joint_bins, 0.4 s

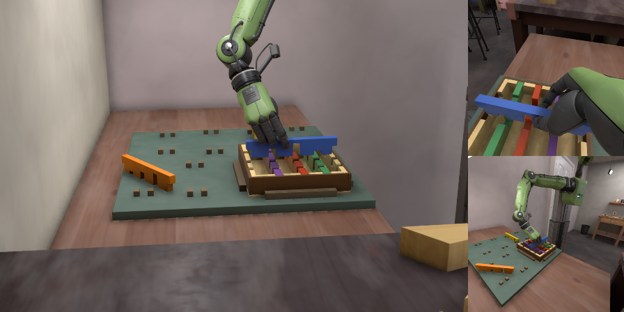R joints -64 92 75 46 91, 264 -490 103, -25 39 -89, 94 33 -12, 0, tips 21 38 125, 22 62 124, 6 44 74, -10 40 66. Torso joints 794. Base. Camera 1511 -131 483, -89 -34 -30, -35 94 -1

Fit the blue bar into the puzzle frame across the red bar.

126 127 132 121 127 0 128 128 128 128 128 128 128 128 128 128 128 128 129 128 128 128
